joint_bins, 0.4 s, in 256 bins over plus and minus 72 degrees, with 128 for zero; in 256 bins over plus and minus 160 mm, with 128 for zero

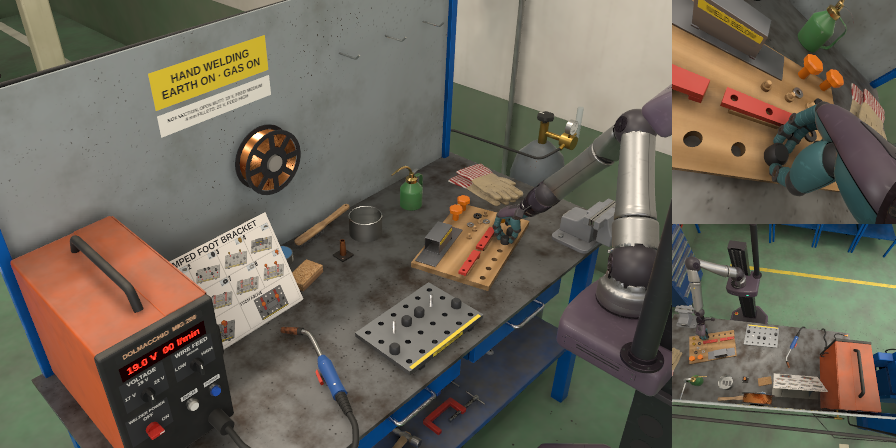R joints 54 52 29 101 -137 -1 96, 547 -214 37, 0 0 -100, 100 0 0, 20, tips 15 29 124, 24 66 125, 6 64 124, -10 43 56, -22 42 51. Torso joints 745. Base. Camera -437 1335 1332, 63 -54 -57, -67 -74 -5

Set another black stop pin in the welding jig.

124 120 122 129 132 122 131 15 128 128 128 128 128 128 128 128 128 128 128 128 128 128 128 128 128 128 128
